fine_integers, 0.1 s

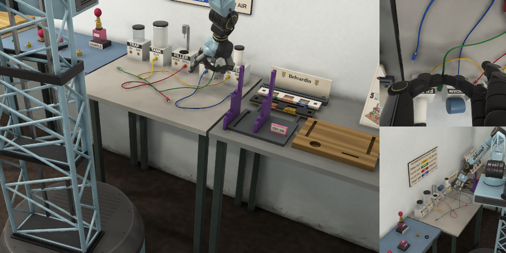R 457 -478 110, 34 15 -93, -3 99 15, 0, tips 0 -12 158, 30 95 177, 0 8 161, -30 94 176. Camera -1152 -865 830, 82 25 -52, 31 -95 3
45681,-47816,10965,-66,27860,2137,0,0,-1167,15832,3034,9453,17667,0,766,16144,-3034,9403,17629

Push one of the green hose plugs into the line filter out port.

47319,-52108,7404,-311,29228,2195,0,0,527,14635,3034,9352,17666,0,-2018,14046,-3034,9415,17620
